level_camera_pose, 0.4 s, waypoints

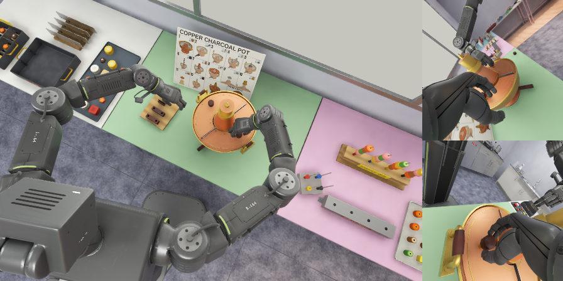R 120 1037 311, 0 100 0, -100 0 -4, 31, tips 12 17 104, 20 61 105, 5 61 105, -8 34 56, -18 33 50. L -149 965 412, 9 100 -3, -95 9 30, 37, tips 13 -15 104, 20 -64 105, 6 -65 105, -8 -33 55, -18 -33 50. Base. Camera 1228, 0 96 26, 100 0 0
R530759328500600500400500496031t500500500i500500500m500500500r500500500l500500500 L463741353509600497405509530037t500500500i500500500m500500500r500500500l500500500 B500500500

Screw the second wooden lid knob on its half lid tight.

R530759327500600500400500498018t500505500i500493500m500492500
